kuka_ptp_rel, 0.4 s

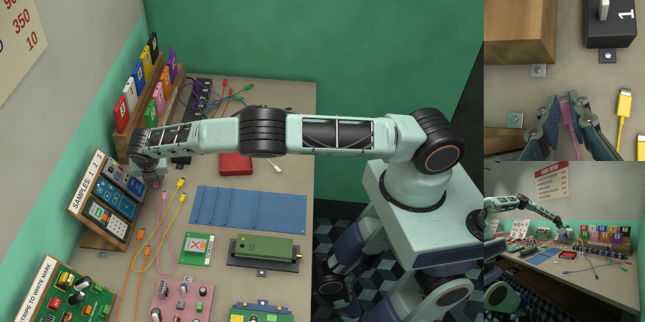R joints -1 75 -41 62 19 44 -110, 628 -332 24, -1 -46 -89, -100 4 -1, 15. Torso joints 397. Base. Camera 547 647 1044, -13 -69 -71, -98 18 0

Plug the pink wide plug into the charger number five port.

PTP_REL {A1 -0.14, A2 -2.78, A3 1.63, A4 5.61, A5 -0.92, A6 -4.93, A7 -5.05}
GRIP(0.0)
